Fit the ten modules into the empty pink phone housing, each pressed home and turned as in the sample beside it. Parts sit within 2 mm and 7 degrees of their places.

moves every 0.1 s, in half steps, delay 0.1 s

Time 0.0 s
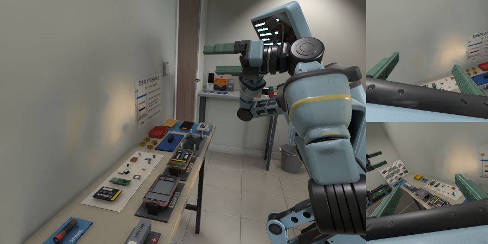C518 R550523505421507439440511579110e598586579 L518507403408506539538543582110e571562331

hold
B502498498
B507492491
B514483483
B519476476
B523471471
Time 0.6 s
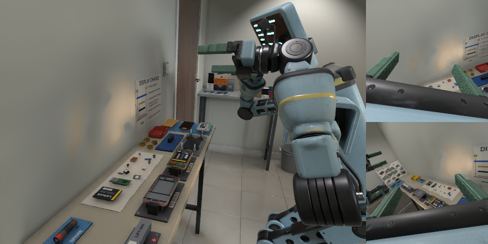C518 R550523513419507442443511582110e600585584 L514507412410506543541543581110e566563337

B526468468
B526468468
B523471471
B519477476
B513484483
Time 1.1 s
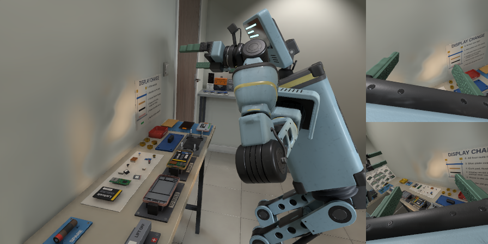C518 R551524545413507452453512587110e609585609 L504507449415506552550543575110e548562367

B507492491
hold
hold
hold
hold
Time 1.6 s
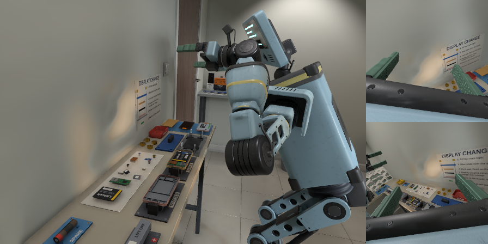C518 R552523550412507454455511588110e612586615 L503507455416506554551543574110e543562376

hold
hold
hold
L494512502500498496500
L484526508498494490460
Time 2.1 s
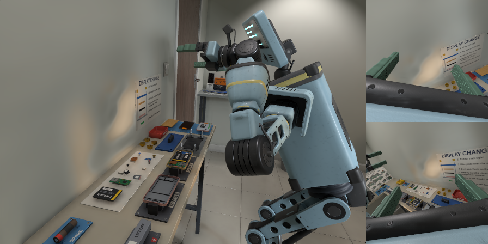C518 R552523551412507454455511588110e612586615 L503508456416507554551543574110e543563376

L466554518496490482460
L452580526496484474460
L444596530496482468460
L442598530496482466460
L440598530496480466460
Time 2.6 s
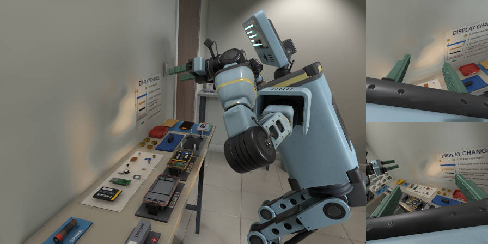C518 R552523551411507454455511588110e612586615 L490528463414530542550533580053e542556376

L442598530496480464464
L442600530498480464500
L442600530500480466500
L442600530500482466500
L442598530500482466500e462438550
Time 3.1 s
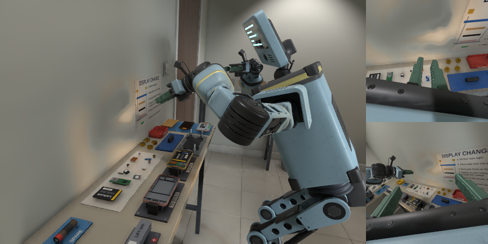C518 R552523551411507454455511589110e612585615 L473555471422557526543519588017e536537383

L442598530502480466500
L442600530504480466500
L442598530504482466500
L444598528504482466500
L452598526504484472500
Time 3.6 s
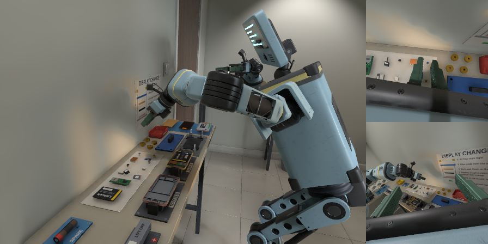C518 R552523551411507454455511589110e612585615 L458583479441579515530505595017e523526402

L462596522504488478500
L478594512504494488500
L492586504502498496500e480530520
L500562500e488528506
L502536502
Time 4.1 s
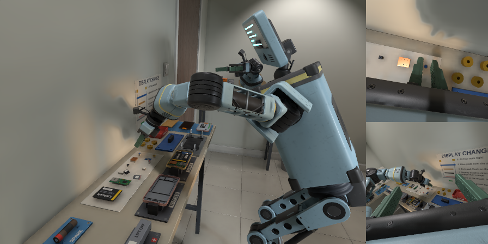C518 R552523551411507454455511588110e612586615 L452605482449585512525501597017e517530412

L502514502
hold
L500500500
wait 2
L500502500
L500504502502500500500
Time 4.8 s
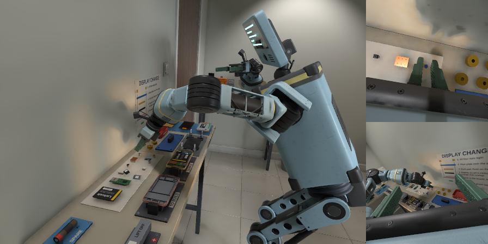C518 R552523551412507454455511588110e612586615 L452608482448585513525500597017e516532413

L500508502
L500512502
L500516502
L500514500
L498510500
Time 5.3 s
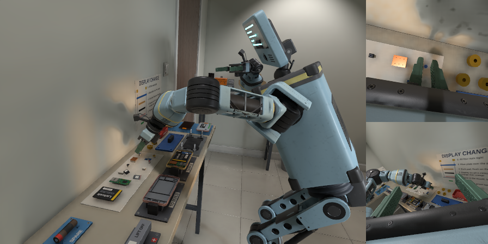C518 R552523551412507454455512588110e612586615 L452611482449585514525500597017e515533413

L500506500
L500504500
hold
hold
hold
L500500500500500500492
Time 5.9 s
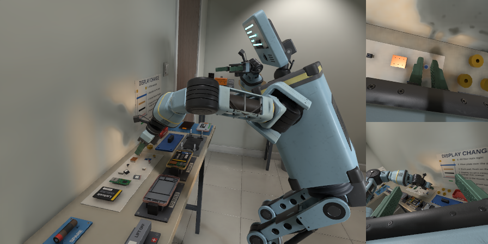C518 R552523551412507454455511588110e612586615 L452612482448585514525500597017e515534414

hold
hold
hold
L500494500
L500482500
L504464494500502500500
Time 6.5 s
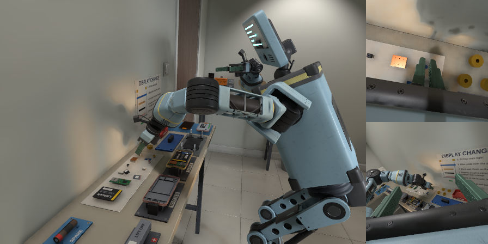C518 R552523551412507454455511588110e612586615 L452612482448585514525500597009e515534414

L512446482502504500500
L528446460502510500500
L546466430502516498500
L558486414504520498500
L562496414506522498500
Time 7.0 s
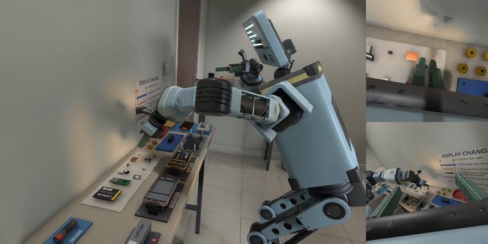C518 R552523551412507454455512588110e612586615 L458601473450585518532498595009e523534399

L562500418504522498500
L560502418504522496500e592640420
L560502416504522496500e598638442
L562502408504522498500e602624462
L564500404502522498500e602608476
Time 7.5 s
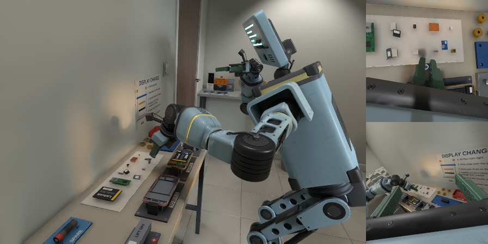C518 R552523551412507454455511588110e612586615 L476600448457584533552493585009e553572372

L564500404502522496500
L562500406502522496500
L556502414502520496500
L546502430502518496500
L528506458
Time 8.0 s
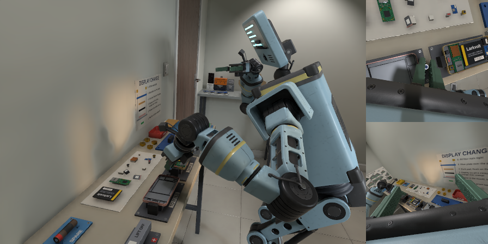C518 R552523551412507454455511588110e612586615 L491600426466584542567490574009e572588371

L510510482
L500512496
L498510500500500498500
L500506500
hold
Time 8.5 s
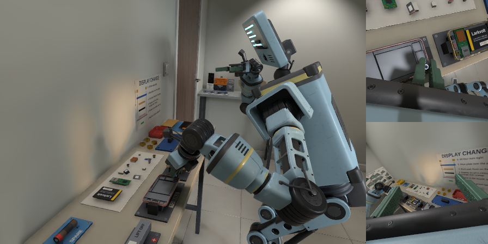C518 R552523551412507454455512588110e612586615 L495603421469584544570488571009e576591371

hold
hold
L500502498
L500504496
L500508496
L500512498
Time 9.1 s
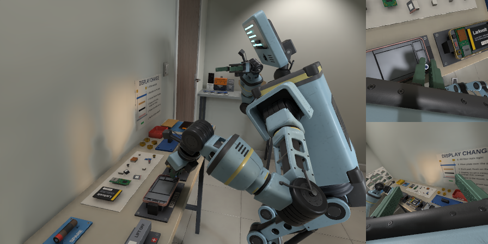C518 R552523551412507454455511588110e612586615 L495604420469584544570488571009e577591371

L500510500
L500506500
hold
L500500500500500500503
L500500500
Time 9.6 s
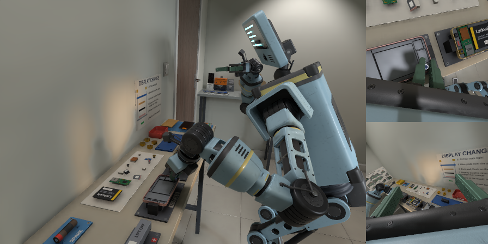C518 R552523551412507454455511588110e612586615 L495605420469584544570488571010e577592371

hold
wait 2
L502498500498500502500
L502496500490498510500
L502498502484498518500
L502498502488500514500
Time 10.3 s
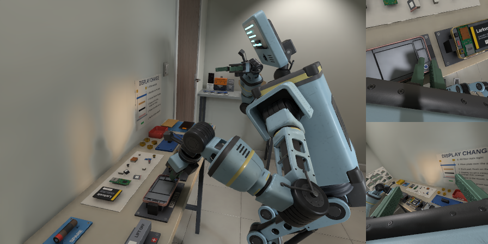C518 R552523551412507454455511588110e612586615 L495605420465585540569495572012e579592371

hold
hold
L500500500500500500488
L500500500
hold
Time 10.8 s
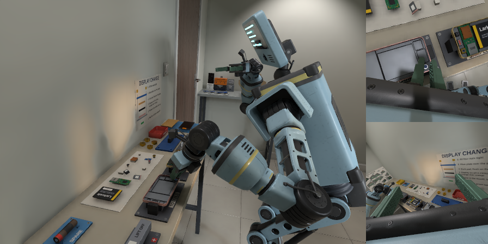C518 R552523551412507454455511588110e612586615 L495605420461584537570501572008e580592371

hold
hold
L500502500
L500504500
L500508500
L500510500
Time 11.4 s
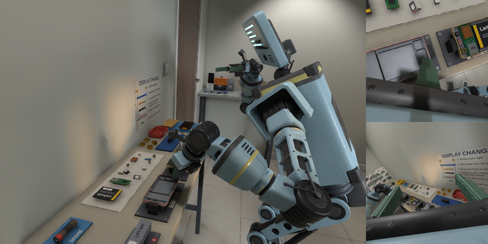C518 R552523551412507454455511588110e612586615 L495606420461584537570501572000e580593371

L500508500
L498510500
hold
hold
hold
L500500500
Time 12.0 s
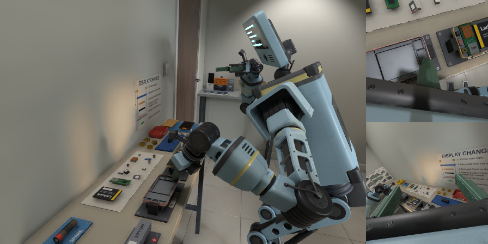C518 R552523551412507454455511588110e612586615 L495606420461584537570501572000e581593371

L500492502
L494476508500496500500
L488466518500494500521
L472476542500486500500
L454492566500478500500
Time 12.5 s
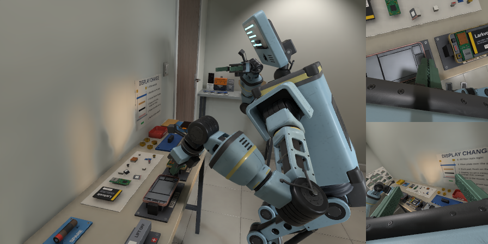C518 R552523551411507454455511588110e612586615 L492601425459584535565501576016e574589371

L444500580500472500500
L442500586500470500500
L442500588500470500500
L442500586500472500500
L444500582500472500500
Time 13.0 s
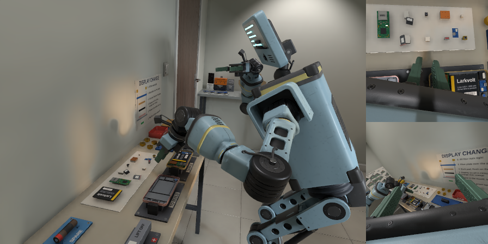C518 R552523551411507454455511589110e612585615 L477600448452585523544501590021e548568374

L446500576500472502500
L456508566502476502500e422382566
L466520554502482500500e438426566
L478532534500490500500
L490540514500496500500
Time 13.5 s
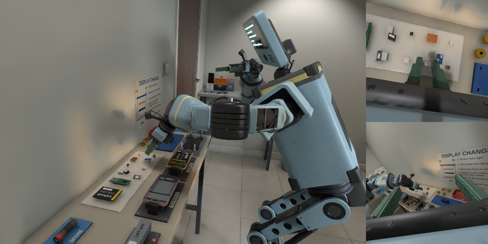C518 R552523551411507454455511588110e612585615 L466604464448584513526501597021e529541389

L498536502
L502522498
L502510500
hold
L500500500
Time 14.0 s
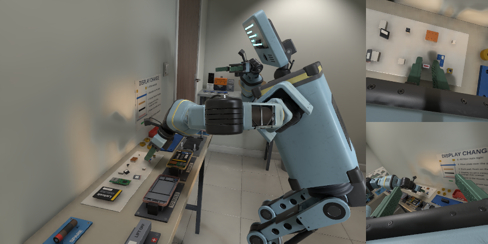C518 R552523551412507454455511588110e612586615 L466610464448584513525500597021e527542390

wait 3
L500502500
L500506500502500500500
L500510500
L500512500
L500510502
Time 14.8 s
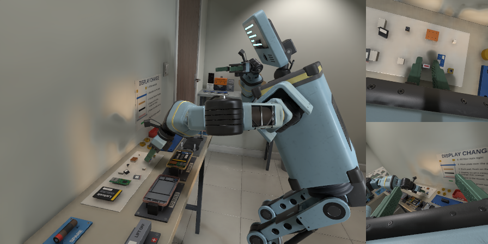C518 R552523551412507454455511588110e612586615 L466611464448584514525500597021e527542390

L500506502
hold
hold
L500500500500498500491
hold
hold
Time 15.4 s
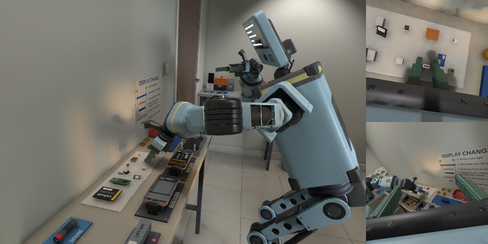C518 R552523551412507454455511588110e612586615 L466612464448584513524500597013e527542391

L500500500500500500497
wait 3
L500490500
L500476498
L502456488500494500500
L504442472500484500500
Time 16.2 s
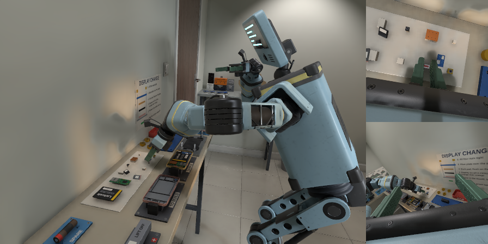C518 R552523551412507454455512588110e612586615 L466610464448584513524500597013e527542390

L510454444500468500500
L514476418500452500500
L518492402500442500500
L518498398498440500500
L520500396498438500500
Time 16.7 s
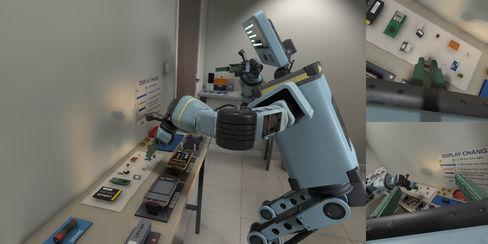C518 R552523551412507454455511588110e612586615 L469600447446584496491499600013e535548382

L520500396498438500500
L520500396500438500500
L520500396500438500500
L522502396498438500500
L522500398498438500500e524526488
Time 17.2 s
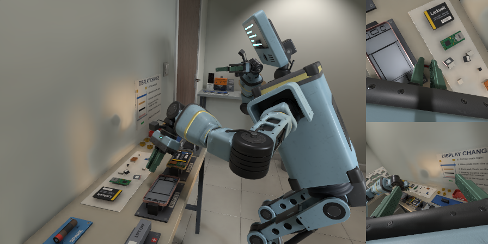C518 R552523551412507454455511588110e612586615 L475600417459585466435499576013e545564375

L522500398498438500500e522522490
L522500400498440500500
L518500412498448500500
L516500428498458500500
L510504458500474500500e508498496
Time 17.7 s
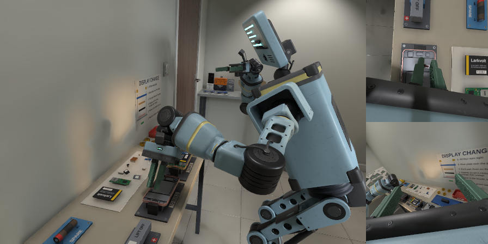C518 R552523551412507454455511588110e612586615 L481600392482585450406499533013e551570373

L504510484500490500500e504488496
L500510496498498500500
L500510500
hold
hold
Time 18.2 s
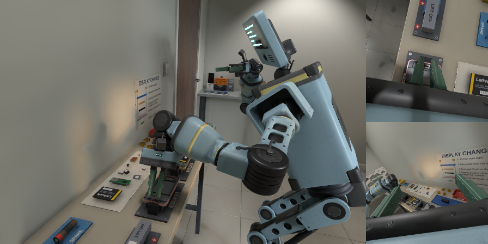C518 R552523551412507454455511588110e612586615 L482603388486585449403499525013e551569372

hold
L500502500
hold
L500506498
L502510498502498500500
L502512498
